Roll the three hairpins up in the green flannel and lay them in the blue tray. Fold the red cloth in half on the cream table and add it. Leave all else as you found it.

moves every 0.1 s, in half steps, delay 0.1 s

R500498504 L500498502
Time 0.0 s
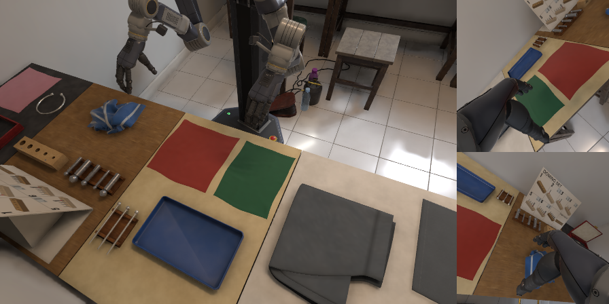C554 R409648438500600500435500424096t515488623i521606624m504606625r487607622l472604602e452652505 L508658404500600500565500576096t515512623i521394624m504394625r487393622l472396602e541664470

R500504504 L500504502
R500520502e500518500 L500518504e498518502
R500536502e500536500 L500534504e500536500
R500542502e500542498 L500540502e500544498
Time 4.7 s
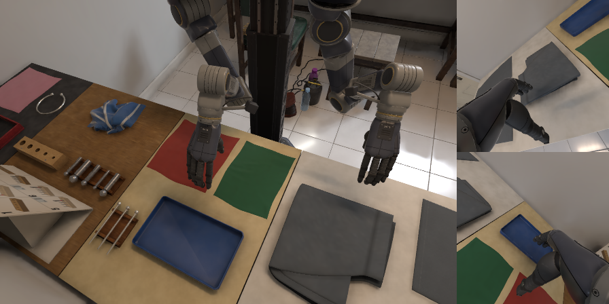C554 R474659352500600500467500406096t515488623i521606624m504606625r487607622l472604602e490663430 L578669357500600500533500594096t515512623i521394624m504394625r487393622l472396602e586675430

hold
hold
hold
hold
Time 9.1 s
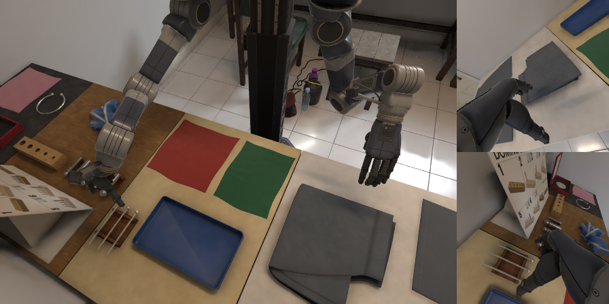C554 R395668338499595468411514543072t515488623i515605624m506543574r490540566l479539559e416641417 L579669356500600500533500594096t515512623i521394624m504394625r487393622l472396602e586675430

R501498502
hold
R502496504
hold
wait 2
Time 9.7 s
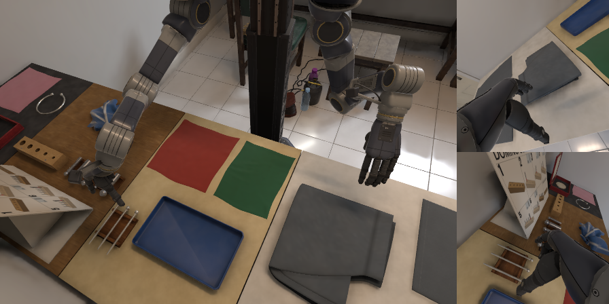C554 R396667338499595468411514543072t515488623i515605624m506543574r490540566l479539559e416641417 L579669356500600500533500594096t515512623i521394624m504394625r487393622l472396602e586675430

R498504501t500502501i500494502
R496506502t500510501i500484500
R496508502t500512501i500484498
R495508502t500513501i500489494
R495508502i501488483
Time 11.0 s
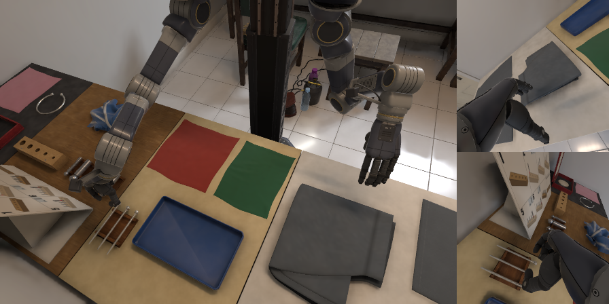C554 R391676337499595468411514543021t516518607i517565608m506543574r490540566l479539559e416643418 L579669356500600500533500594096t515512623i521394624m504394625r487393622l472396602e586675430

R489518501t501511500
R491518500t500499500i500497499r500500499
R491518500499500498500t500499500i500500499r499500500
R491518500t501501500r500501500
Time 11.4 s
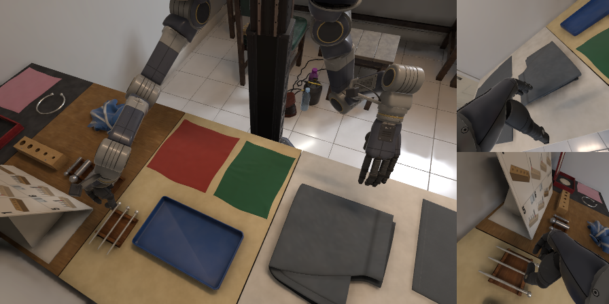C554 R389680337499595468411514543012t517526607i518563608m506543574r490540566l479539559e416644418 L579669356500600500533500594096t515512623i521394624m504394625r487393622l472396602e586675430

R489518501i500501500r500501500
R491514500t500500499i500499500
R496510500t500502498i501497499m500500499r500500499l500500499
R498506501t500502499i500499500m500501500r500499500l500501500
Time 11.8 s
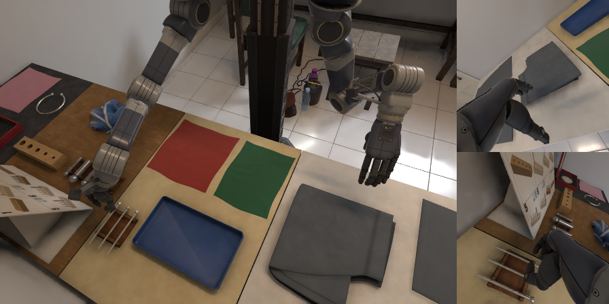C554 R387684336500595468411514543011t518527606i518563607m506543574r490541566l479539559e417645418 L579669356500600500533500594096t515512623i521394624m504394625r487393622l472396602e586675430

R496506502t500504499i500498499m500500499r500500499l500500499
R495508502t500501501i499502501m500500501r500500501l500500501
R496506502
R498502501
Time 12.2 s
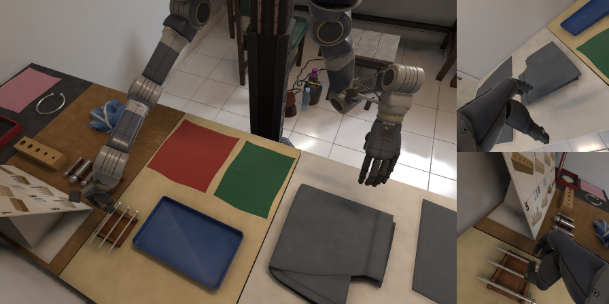C554 R386686336500595468411514543007t518531606i518563607m506543574r490540566l478539559e417645419 L579669356500600500533500594096t515512623i521394624m504394625r487393622l472396602e586675430

hold
hold
hold
R501512502
R501526502
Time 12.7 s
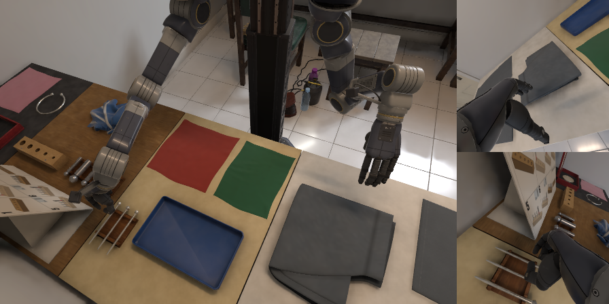C554 R386686336500595468411514543008t518530606i518564608m506543575r490540566l478539560e417645419 L579669356500600500533500594096t515512623i521394624m504394625r487393622l472396602e586675430

R499536503e503504501
R498540501t500504500i501496500
R498538501500500500500t500505500i501495500
R501528502i501495500
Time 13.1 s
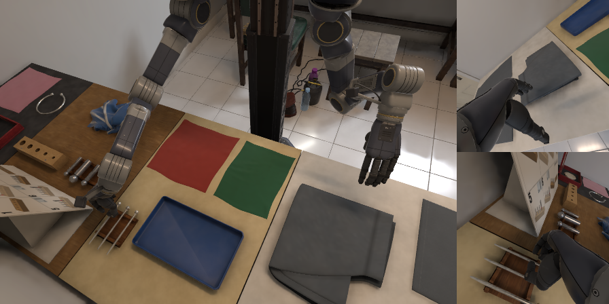C554 R386695336500595468411514543005t518532607i518562608m506543575r490540566l478539560e418647419 L579669356500600500533500594096t515512623i521394624m504394625r487393622l472396602e585675430

R501514502i500495500
Rt500501500i500495500
Rt500502500i500495500
Rt500502500i501495500
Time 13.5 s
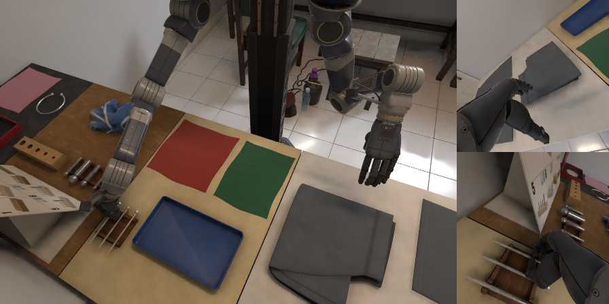C554 R386698336500595468411514543000t518536607i519555608m506543575r490540566l478539560e419647419 L579669356500600500533500594096t515512623i521394624m504394625r487393622l472396602e585675430

Rt500503500
Rt500499499i500499499
Rt500502498i500497498m500500499r500500499l501500499
Rt500503497i500496497m500500497r500500497l501500497
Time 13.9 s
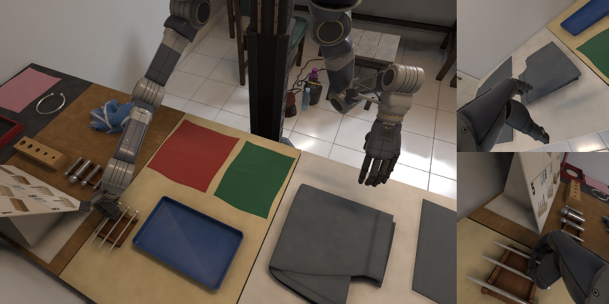C554 R386698336500595468411514543000t518536606i519553608m506543574r490540566l479539560e419647419 L579669356500600500533500594096t515512623i521394624m504394625r487393622l472396602e585675430

Rt501504498i501496498
R499490503t501505498i501495497m500500497r500500497l500500497
R499480503t501503499i501496498m500500497r500500497
R501468502t500503499i500497499m500500497r500500497l500500498
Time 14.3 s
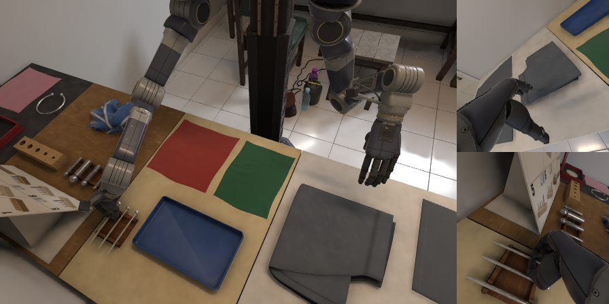C554 R386696336500595468411514543000t518536606i519552608m507543570r490540562l479539556e419647419 L579669356500600500533500594096t515512623i521394624m504394625r487393622l472396602e585675430

R503460503m500500497l500501498
R514446507500494500500r500501498
R531438514500486500500i501497498
R558460522500476500500e488518527
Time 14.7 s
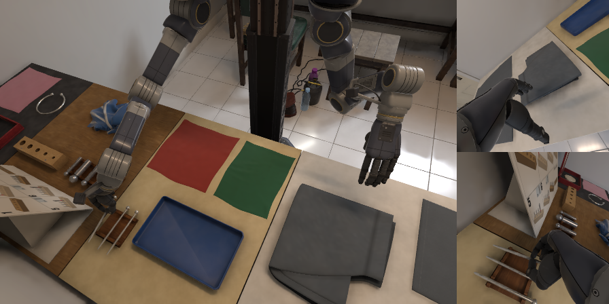C554 R389685337501595468409514538000t517536606i519552609m507544568r490541560l479540554e416647420 L579669356500600500533500594096t515512623i521394624m504394625r487393622l472396602e585675430

R581492529501468497500m500501499e495534537
R591506531501464497500t501504498i501496497m500501498r500501499l500501499e503542540
R592508533501462497500t501505498i501495497m500501498r500501498l500501498e509540538
R592506533501462497500t501505497i501495496m500500497e510534535
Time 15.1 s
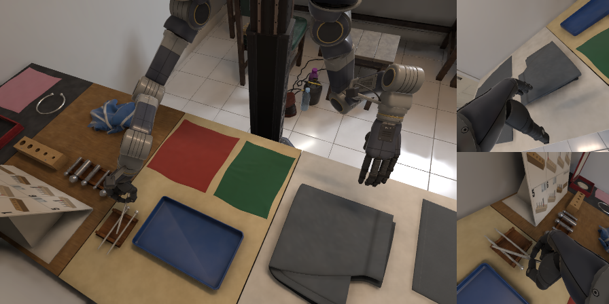C554 R409685343511595470402515513000t518536606i520552608m507545566r490542558l478541553e417655429 L579669356500600500533500594096t515512623i521394624m504394625r487393622l472396602e586675430

R591506531501462497500t500506497i500494496r499501498e512530530
R593506530501462497500i500495496m500500498l500501499e512526527
R591506531501462497500t501505498i501495497r500501498e513524523
R591506531501462497500t501503499i501497498r500500499e512522521
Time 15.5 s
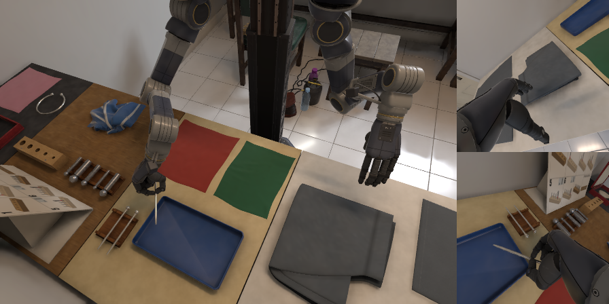C554 R430686350520595475403517485000t518537606i519552608m507545563r490543556l478542551e419661435 L579669356500600500533500594096t515512623i521394624m504394625r487393622l472396602e586675430

R591508531501462497500m500500502r500500501l501499501e513518518
R591508531501464497500m500500503r500499502l501499502e514516516
R591506531501464497500r500499502e514514511
R592506528501462497500e514512507
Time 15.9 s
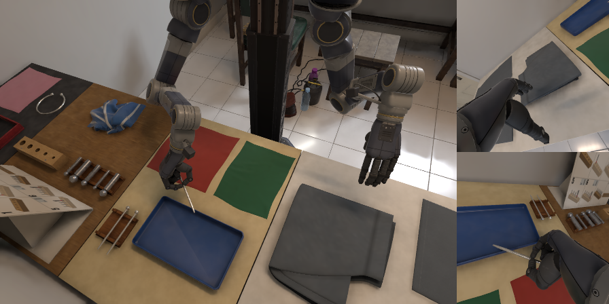C554 R450688356528594482411518458000t518537606i519552608m507545566r490542558l479541553e422665439 L579669356500600500533500594096t515512623i521394624m504394625r487393622l472396602e586675430

R592506528501462497500e515510504
R593506530499462498500e513508500
R591506531499462498500e512506497
R591506531501464497500e514504492
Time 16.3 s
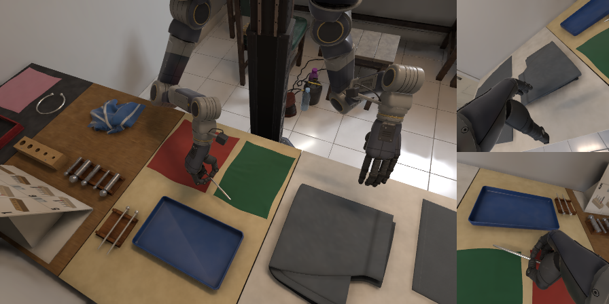C554 R471689363532594491427519434000t518537606i519552608m507545566r490542559l479541553e425667439 L579669356500600500533500594096t515512623i521394624m504394625r487393622l472396602e586675430

R591506531501464497500e517502488
R588506528501464497500e515500484
R580504525501468497500e514498483
R559502519501476497500e511498486
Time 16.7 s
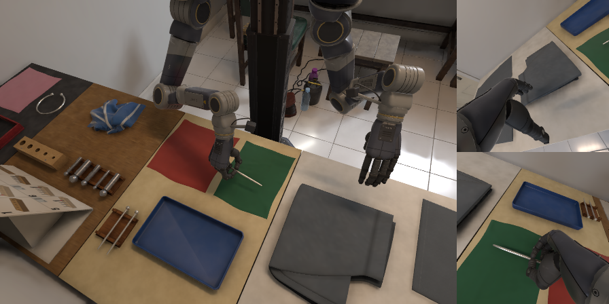C554 R491691369535594501447521418000t518537606i519552608m507545566r490542559l479541553e429667436 L579669356500600500533500594096t515512623i521394624m504394625r487393622l472396602e586675430

R539502513499484498500e507498490
R519500509499492498500
hold
hold
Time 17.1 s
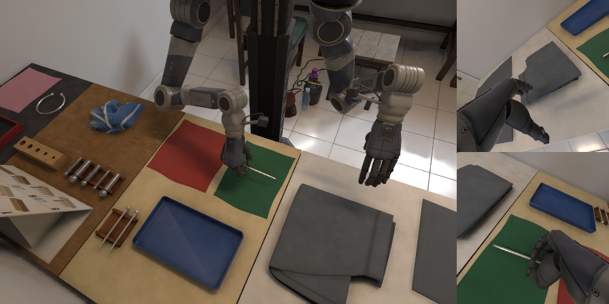C554 R496691371535593504454521414000t518537606i519552608m507545566r490542559l479541553e430667434 L579669356500600500533500594096t515512623i521394624m504394625r487393622l472396602e585675430

hold
hold
hold
R496500502
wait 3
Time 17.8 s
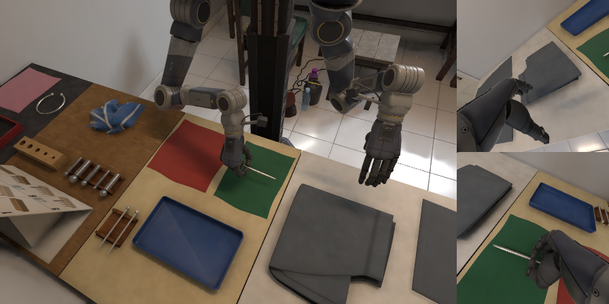C554 R496691371536593504454521414000t518537606i519552608m507545566r490542559l479541553e430667435 L579669356500600500533500594096t515512623i521394624m504394625r487393622l472396602e586675430

R501510502
R501524502
R499530503
R498532501498500501500
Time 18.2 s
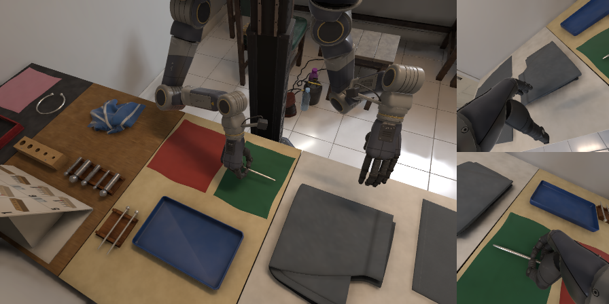C554 R496696371536593504454521414000t518537606i519552608m507545566r490542559l479541553e430668437 L579669356500600500533500594096t515512623i521394624m504394625r487393622l472396602e586675430

R498530501
R499526503
R499516503
hold
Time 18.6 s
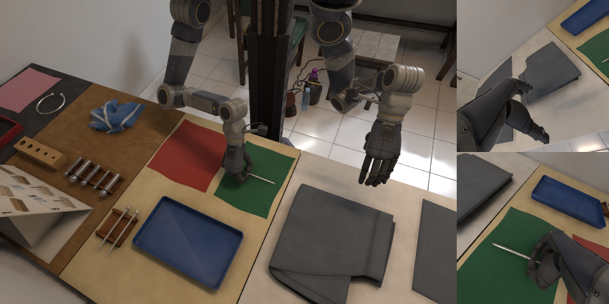C554 R496701371535593503454520414000t518536606i520552608m507545566r490542559l479541553e431670440 L579669356500600500533500594096t515512623i521394624m504394625r487393622l472396602e586675430

Ri500496498m500499501r500500501l500499501
Rt500504498
Rm500500499r500501500l501500500
R499498503t500503498i500498498m500500501r500500501l501500501
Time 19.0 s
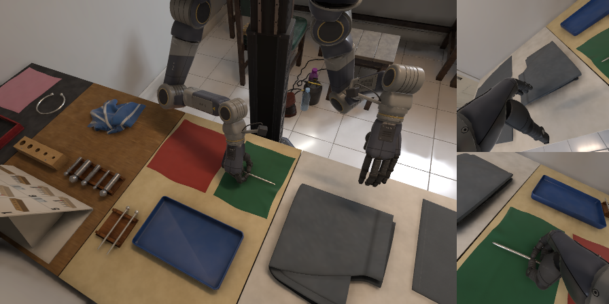C554 R496701370535594503454520414000t518536606i519552608m507544566r490542559l478540554e431670440 L579669356500600500533500594096t515512623i521394624m504394625r487393622l472396602e585675430

R499496503t500500499i500504499m500499504r500498503l500499503
Rt500498500i499507500m499500508r500499503
Rt500497501i499507500l500500503
Rm500500502r500500502l500500502
